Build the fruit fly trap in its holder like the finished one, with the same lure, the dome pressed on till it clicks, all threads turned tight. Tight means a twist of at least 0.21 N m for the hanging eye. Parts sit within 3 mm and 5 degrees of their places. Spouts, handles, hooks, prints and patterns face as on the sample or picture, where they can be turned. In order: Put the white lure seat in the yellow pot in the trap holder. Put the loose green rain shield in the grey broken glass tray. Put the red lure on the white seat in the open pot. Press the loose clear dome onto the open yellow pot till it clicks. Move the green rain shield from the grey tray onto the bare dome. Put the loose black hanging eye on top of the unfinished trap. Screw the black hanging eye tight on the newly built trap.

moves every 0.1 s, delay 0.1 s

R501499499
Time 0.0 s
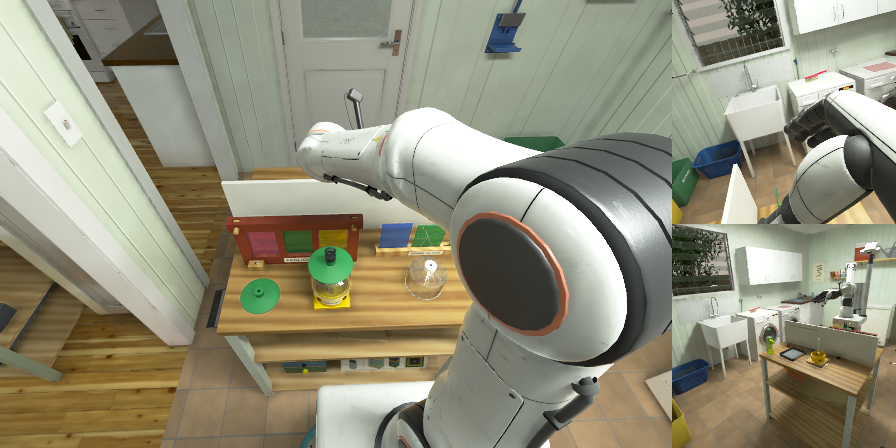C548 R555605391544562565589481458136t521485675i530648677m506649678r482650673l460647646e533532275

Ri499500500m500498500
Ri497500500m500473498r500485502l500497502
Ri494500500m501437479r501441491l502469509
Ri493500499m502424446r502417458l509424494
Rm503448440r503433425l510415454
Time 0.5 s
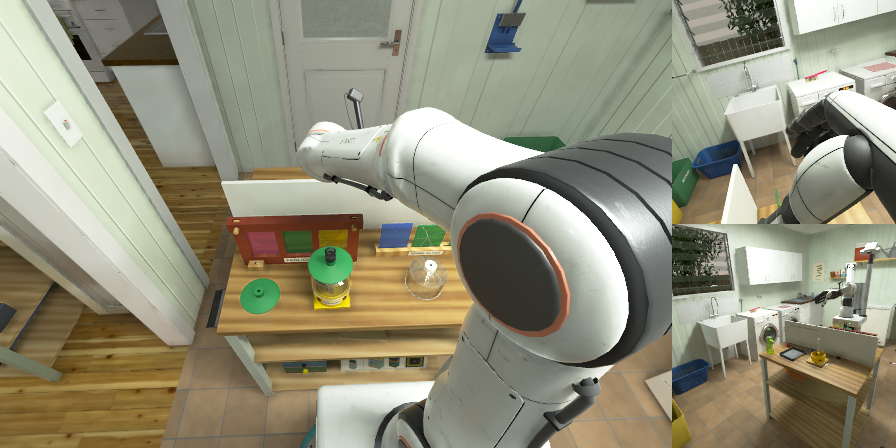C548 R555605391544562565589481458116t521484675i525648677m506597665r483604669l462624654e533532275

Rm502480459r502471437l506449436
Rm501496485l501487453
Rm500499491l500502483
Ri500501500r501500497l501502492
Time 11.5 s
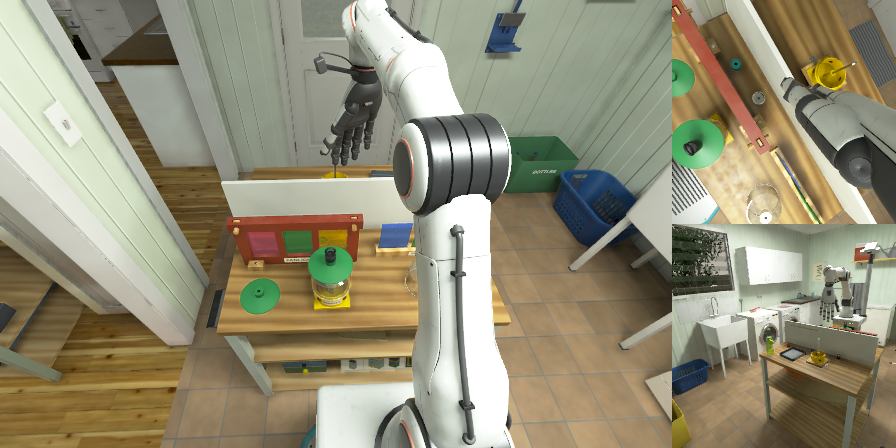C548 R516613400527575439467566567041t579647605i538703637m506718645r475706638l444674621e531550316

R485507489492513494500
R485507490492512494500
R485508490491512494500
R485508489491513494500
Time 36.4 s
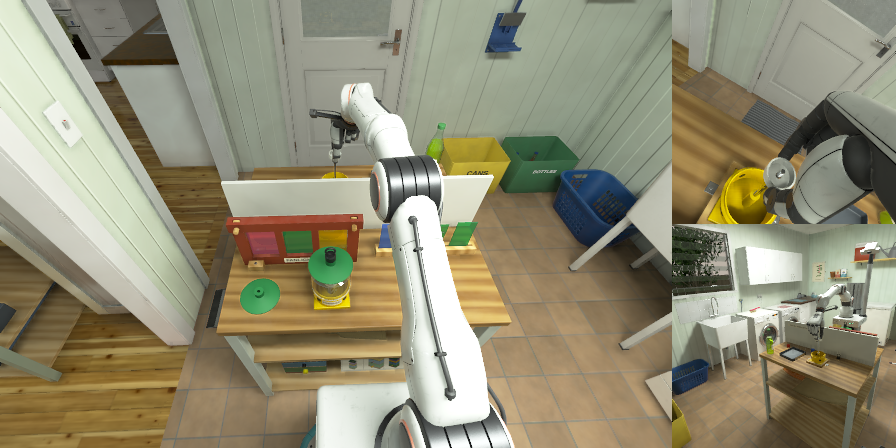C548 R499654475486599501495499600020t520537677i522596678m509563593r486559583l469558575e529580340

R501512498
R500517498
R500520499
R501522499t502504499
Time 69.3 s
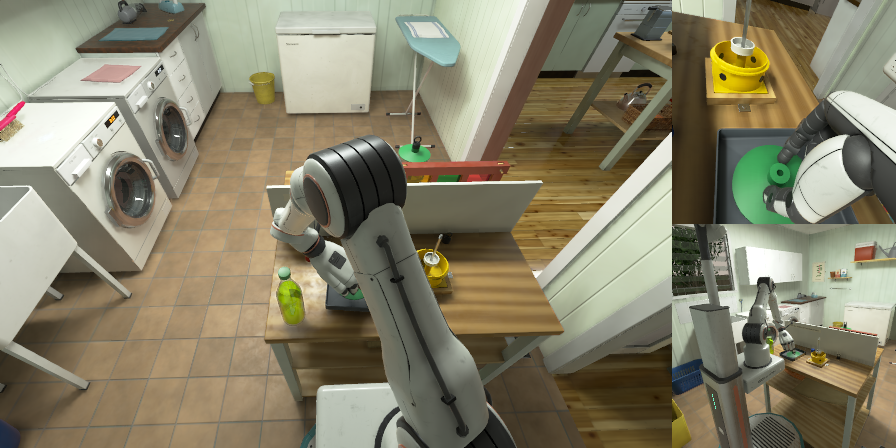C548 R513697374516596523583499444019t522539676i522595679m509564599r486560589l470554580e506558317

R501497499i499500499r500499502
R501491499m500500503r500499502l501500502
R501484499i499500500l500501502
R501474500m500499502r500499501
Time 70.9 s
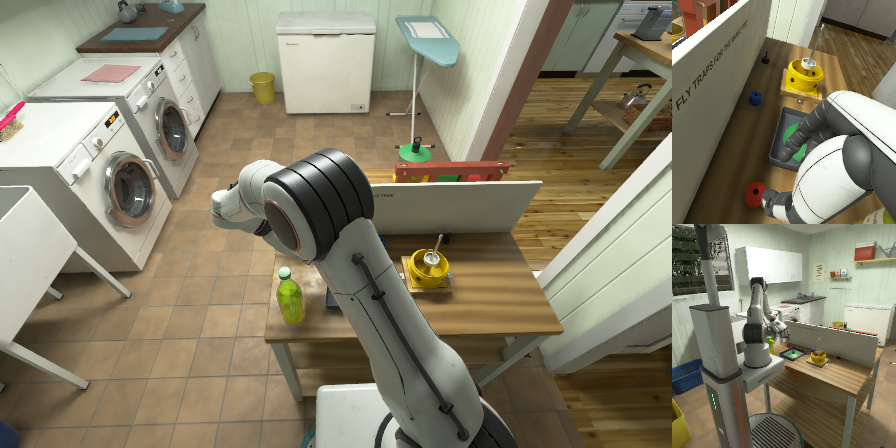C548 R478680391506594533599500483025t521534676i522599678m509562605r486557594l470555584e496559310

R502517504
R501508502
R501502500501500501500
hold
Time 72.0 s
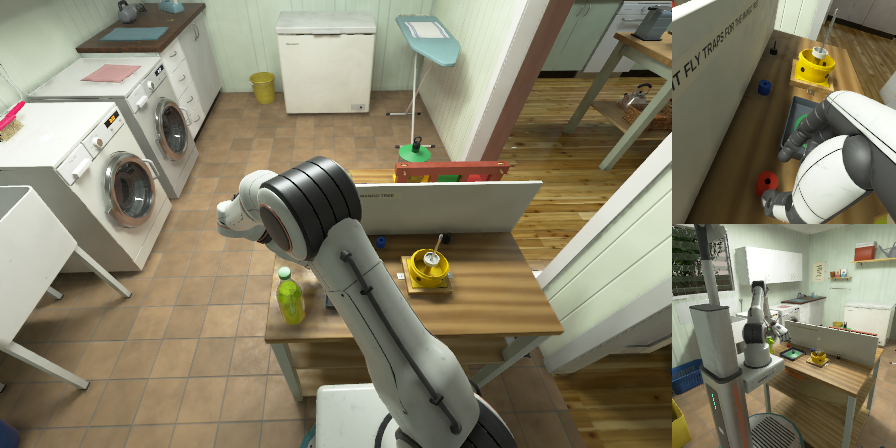C548 R478688394505594534599501485025t521534676i522599678m509562605r486557594l470555584e494564313

hold
R501506501
R502512503
R502515505
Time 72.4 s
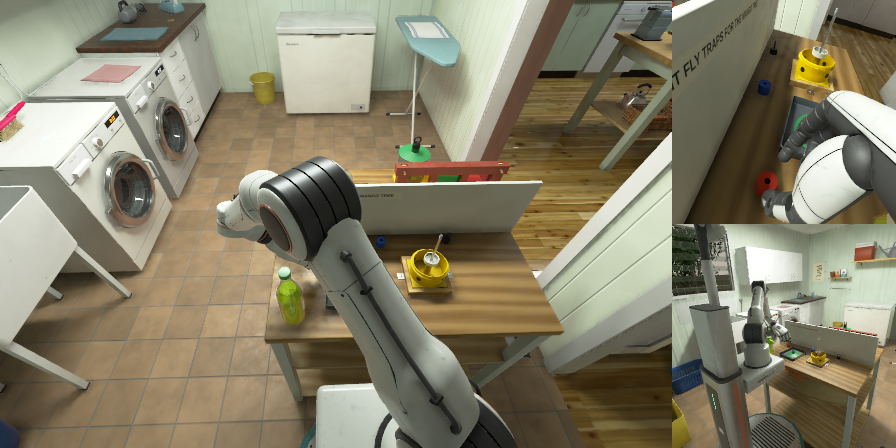C548 R478689394505594534599501485025t521534676i522599678m509562605r486557594l470555584e493564314

R502514505
R502512504
R502509503
R501504501
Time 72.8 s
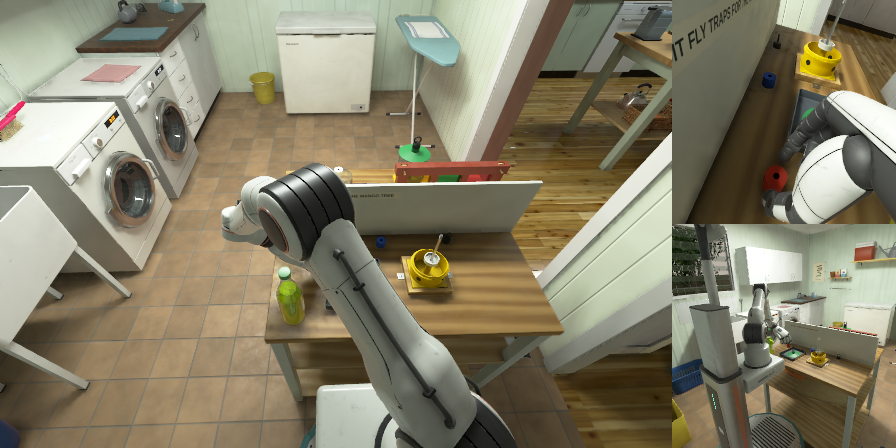C548 R478696396505594534599501485025t521534676i522599678m509562605r486557594l470555584e492569317

hold
hold
R501499499t500503500i500497500
Rt500505500i500494500
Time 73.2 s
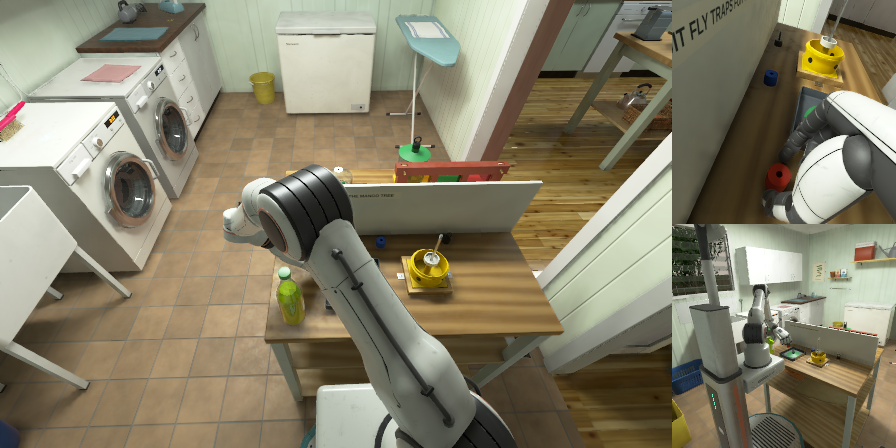C548 R478697397505594534599501485025t521534676i522598678m509562605r486557594l470555584e492570317

hold
Rt500504500i500494500
Rt500503500i500494500
Rt500503500i500494500
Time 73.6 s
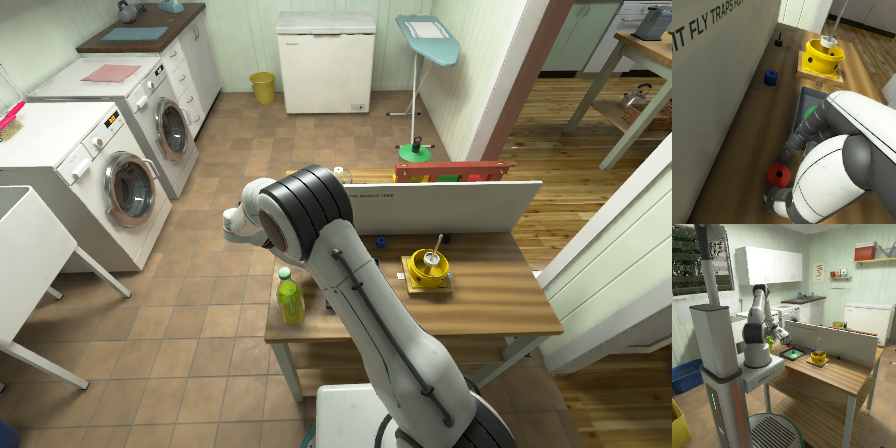C548 R478697397505594534599501485016t522539676i522592678m509562605r486557594l470555584e492570317

Rt499504500i500494500
Rt500502500i500497499
Rt501505499i501494498m500500496r500500496l500501497
Rl501500496
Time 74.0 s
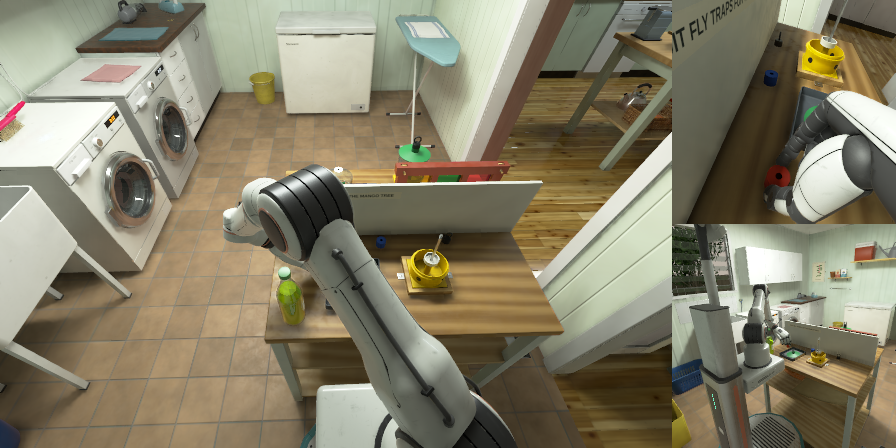C548 R478697397505594534599501485014t521540677i522588679m509562605r486557593l470555584e492569317

Rt501508498i501493498m500500495r500500496l501501496
Rm500500495r500500496l501501496
hold
Rt500507499m500500496r500501496l500501497
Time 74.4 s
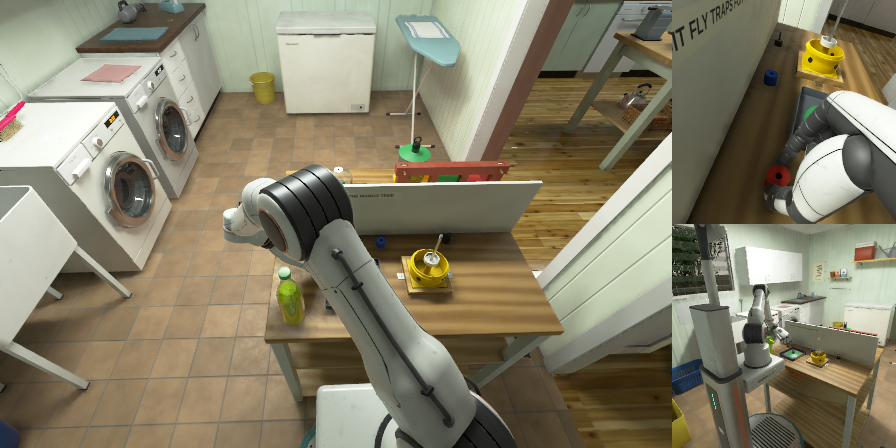C548 R478697397505594534599501485013t522541677i522588678m509563598r486557587l470557578e492570317

Rm500500496r500501497l500501497
R501498499
R501492499m500500497r499502498
R501484499
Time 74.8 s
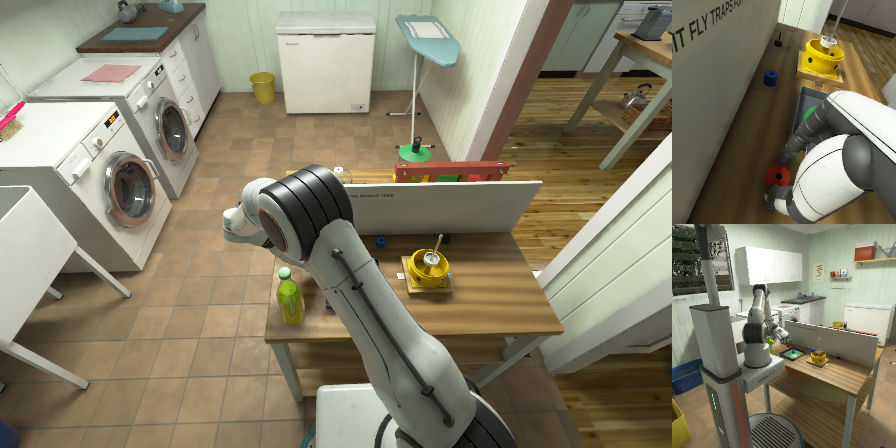C548 R478696397505594534599501485013t521540677i522587678m509563594r486559584l470558576e492569317

R504473499
R509466498
R522467496500501500500
R536471493500502500500
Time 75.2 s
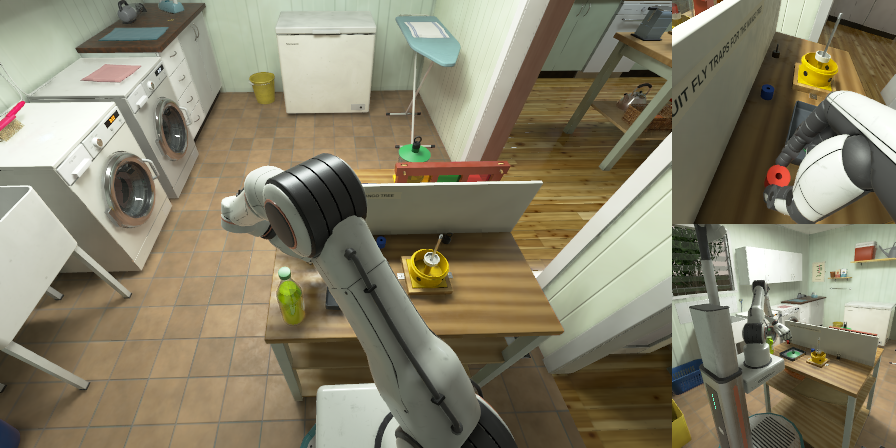C548 R483684396504594534599501485013t521540677i522587678m509563593r486560583l469558575e498560313

R545475491500503500500
R547476491500503500500
R548477491500503499500
R547477491500503499500
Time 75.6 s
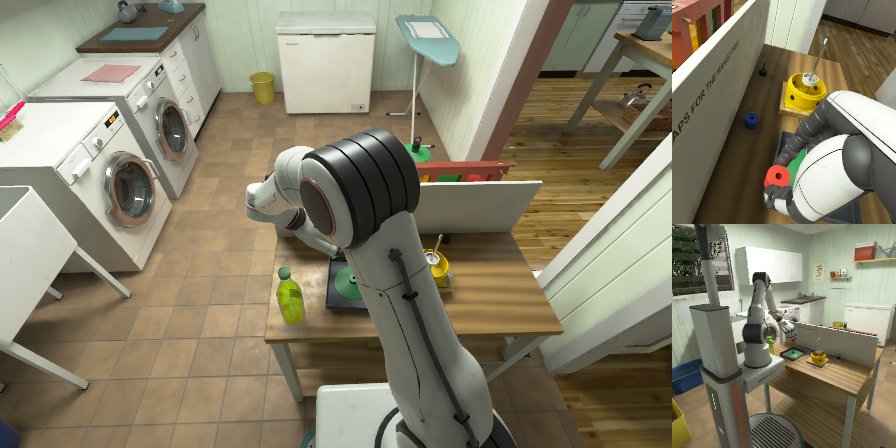C548 R503673393505594534598502481013t521540677i522587678m509563593r486560583l469558575e510549306

R546478491500503499500
R546478490500504499500
R547478491
R547477491500503499500
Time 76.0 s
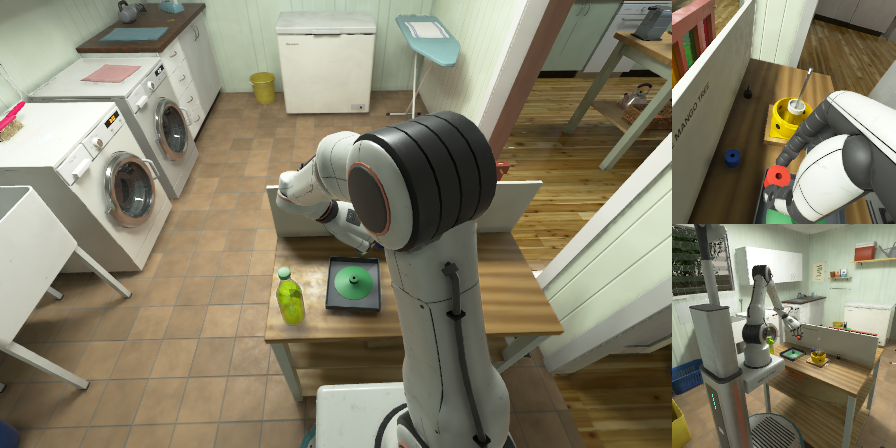C548 R523664389506594534597502478013t521540677i522587678m509563593r486560583l469558575e521540298

R547477491500504499500
R547477491
R547478491499503499500
R546478491500504499500t502507498
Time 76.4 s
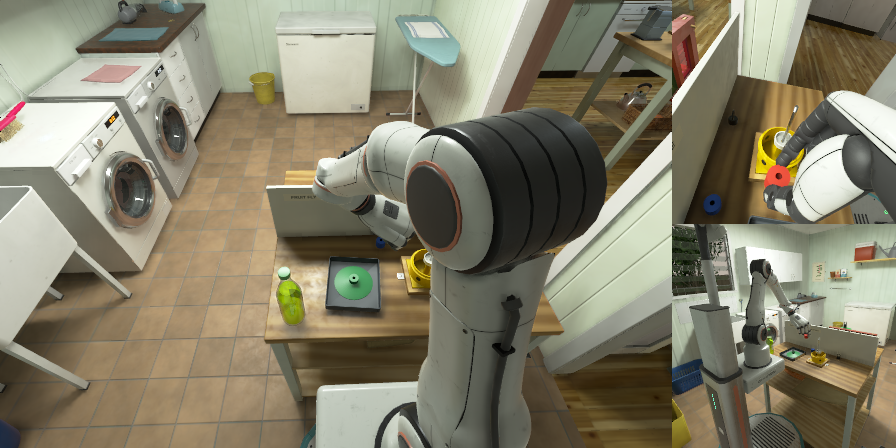C548 R541655386507594534597502475013t521540677i522587678m509563593r486560583l469558575e529536290

R547477491500504498500
R547477491500503498500
R543480492500503499500
R537483493
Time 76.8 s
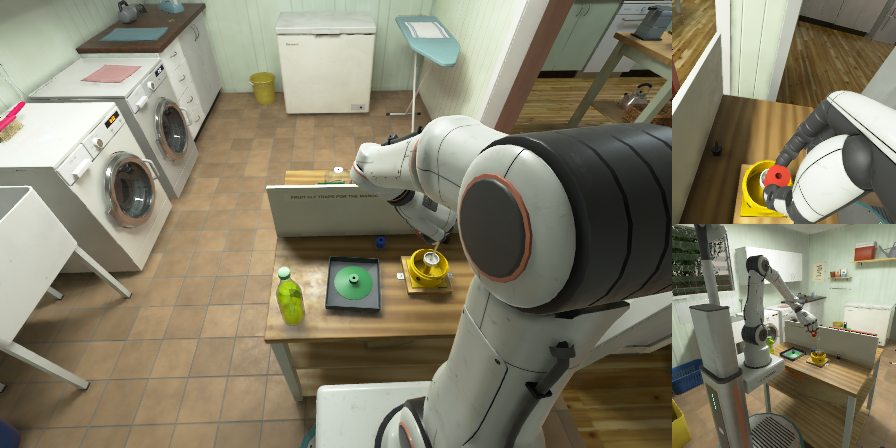C548 R561646382509594533595502470013t522540677i522587678m509563593r486560583l469558575e536533281

R525490495500502499500
R514496497
R506499499
hold
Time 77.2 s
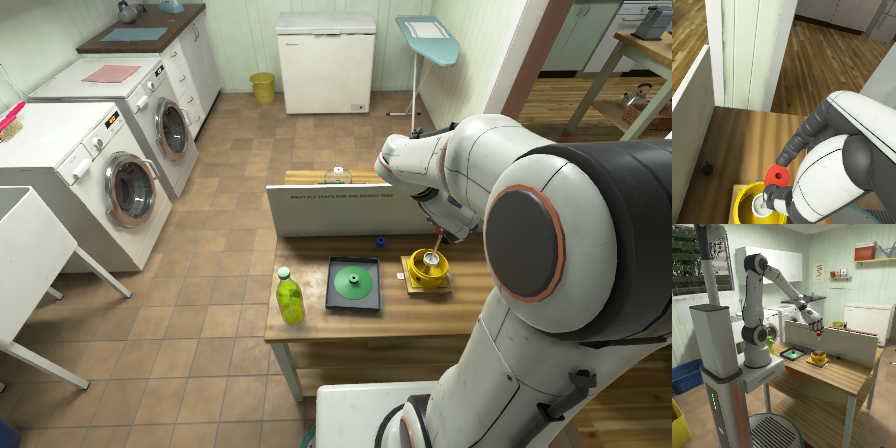C548 R570642380509594533595502468013t522540677i522587678m509563593r486560583l469558575e538532276

hold
R500500500500500499500
hold
hold
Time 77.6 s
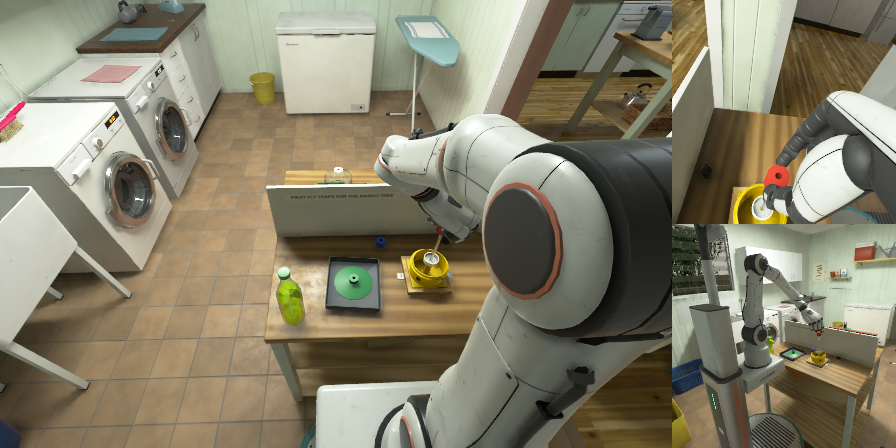C548 R571642380510594533595501468013t522540677i522587678m509563593r486560583l469558575e538532277

R500499499
hold
hold
R499499500
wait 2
R501500499
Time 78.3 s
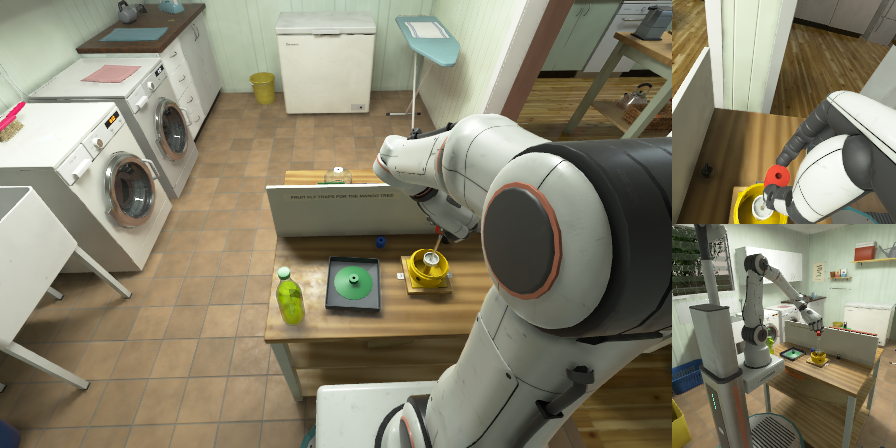C548 R570642381511594533595501468013t522540677i522587678m509563593r486560583l469558575e538532277

hold
R501501499
R503504498
R503507498
R502508499
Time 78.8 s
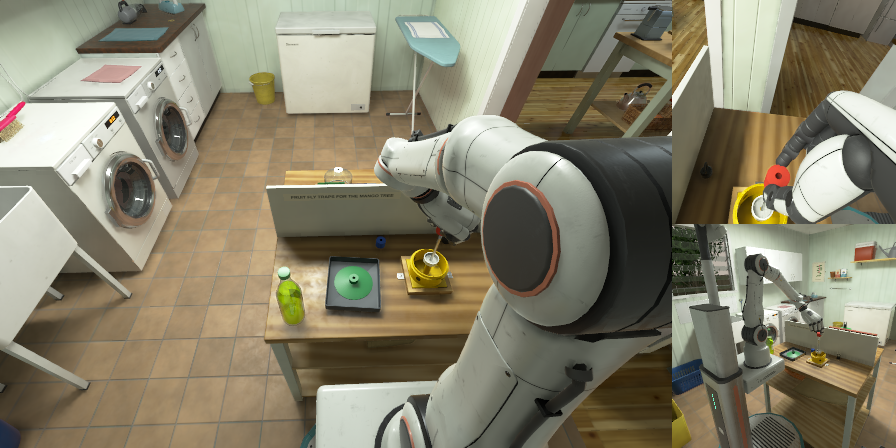C548 R571644380511594533595501468013t522540677i522587678m509563593r486560583l469558575e538532277

R500507500
R500507499
R500507499
R500506499
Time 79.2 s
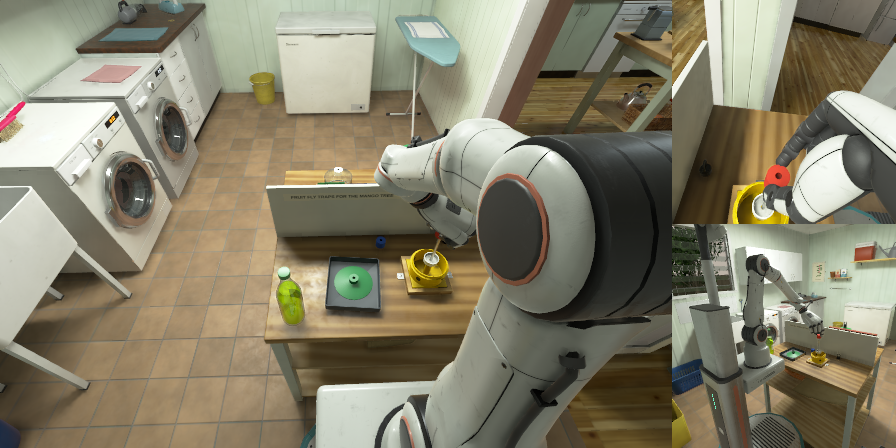C548 R571648380511594533595501468013t522540677i522587678m509563593r486560583l469558575e538533279

R500504499
R501502499
hold
hold
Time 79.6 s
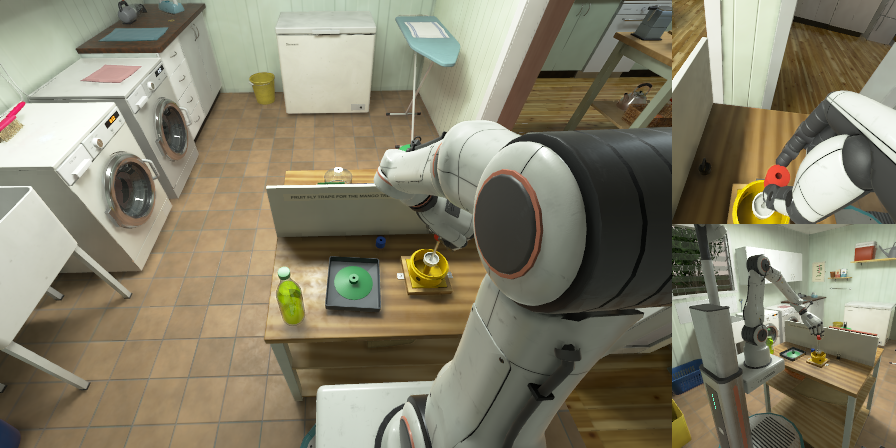C548 R571649380511594533595501468013t522540677i522587678m509563593r486560583l469558575e538533280

hold
R500506499
R500515500
R500523500t500507499i501494499
R500527499
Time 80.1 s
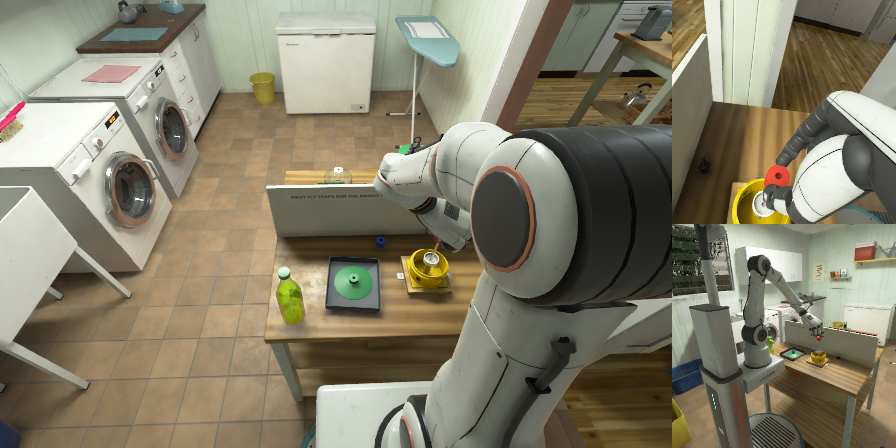C548 R571652380511594533595500468013t522540677i522587678m509563593r486560583l469558575e538533282

R500527499
R500528499
R500528499
R500527499
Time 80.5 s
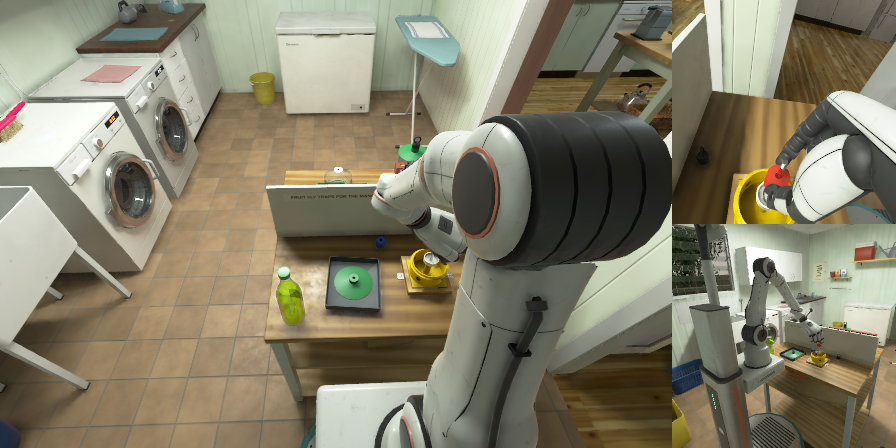C548 R571665380511594533595500468013t522541677i522588679m509563593r486560583l469558575e537536291

R500521499
R500515499
R501510499
R501507499
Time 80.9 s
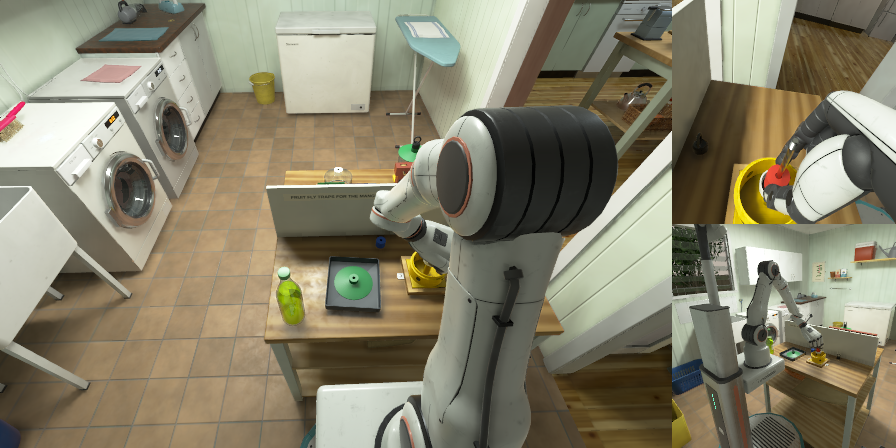C548 R571675380511594533595500468013t522541677i522588679m509563593r486560583l469558575e536539298

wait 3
Rt500505499i500495499
R500501499t500502500i500498500
Rt500499500i500501500
Rt500499500i500501500
Rt500498500i500502500
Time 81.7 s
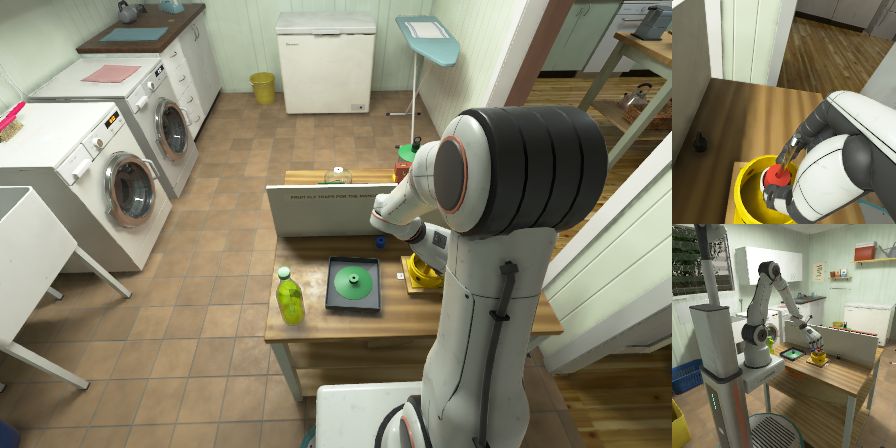C548 R571676381511594533595501468014t522540677i522589679m509563592r486560583l469558575e536539299

Rt500497500i500502500
Rt500494500i500507500m500500502r500499502l500499501
Ri499507499m500499507r500498506l500498505
Rt500499500m500499507r500498507l501498506
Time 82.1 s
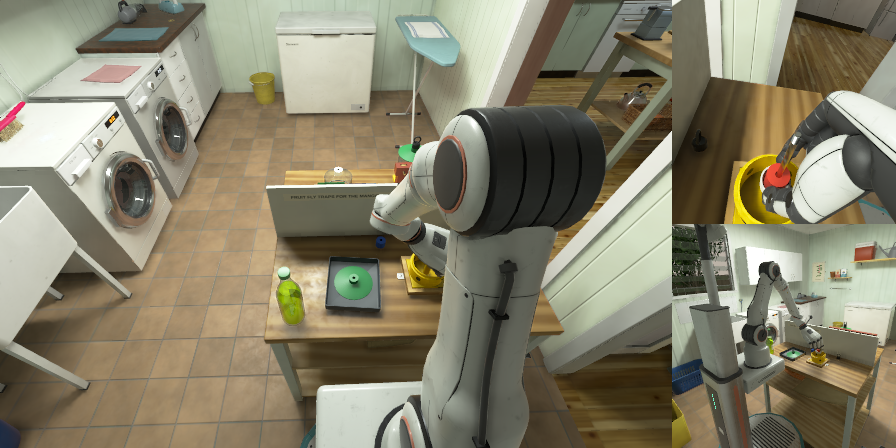C548 R571677380511594533595500468019t522537677i522592679m509563593r486559583l469558576e536539300

Rm499501505r500499506l501499505
Rm499500503
Ri500499500m500500503r500500503l501500503
R500498499m500500503
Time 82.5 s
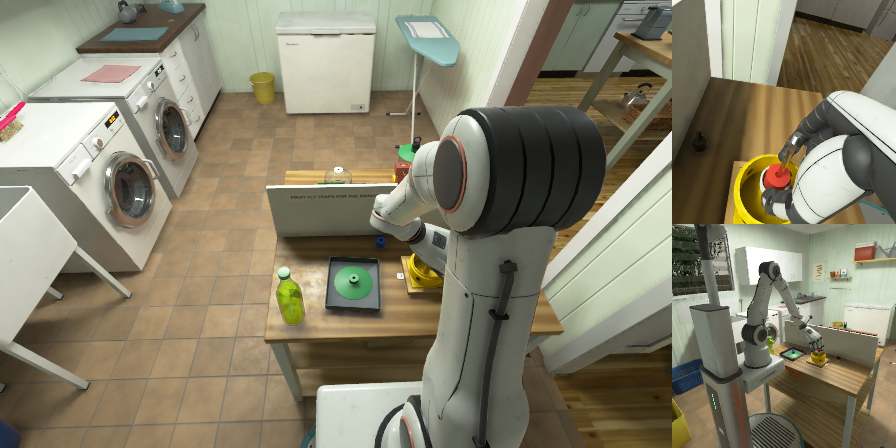C548 R571677380511594533595500468023t522535677i522598678m509562601r486557591l470556582e536539300

R500492499m500500503r500500502
R500483499t499501500m500500503
R500471499
R501461500
